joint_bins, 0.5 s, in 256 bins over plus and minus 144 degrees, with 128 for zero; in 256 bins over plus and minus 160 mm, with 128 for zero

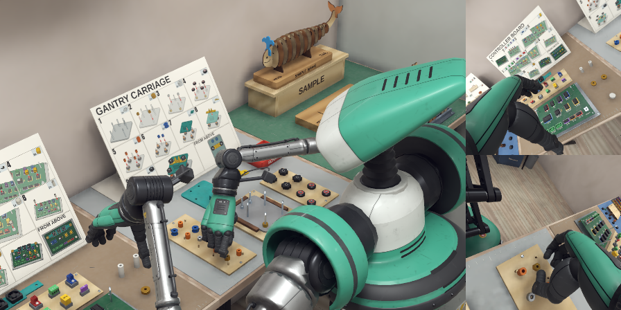R joints 78 25 -79 89 104 -74 -62, 422 42 873, 0 -1 -100, -51 86 -1, 12, tips 18 28 106, 17 66 108, 6 43 74, -10 40 66, -21 39 59. L joints -12 73 61 131 85 -98 25, 363 380 1115, 0 0 -100, -100 0 0, 96, tips 15 12 123, 21 -106 124, 4 -106 125, -13 -107 122, -28 -104 102. Torso joints 237. Base. Camera -592 1088 2065, 58 -61 -53, -73 -68 -1

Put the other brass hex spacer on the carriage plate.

128 128 128 128 128 128 128 31 128 128 128 128 128 128 128 128 128 128 128 128 128 128 128 128 128 128 128 128 128 128 255 128 128 128 128 128 128 128 128 128 128 128 128 128 128 128 128 128 128 128
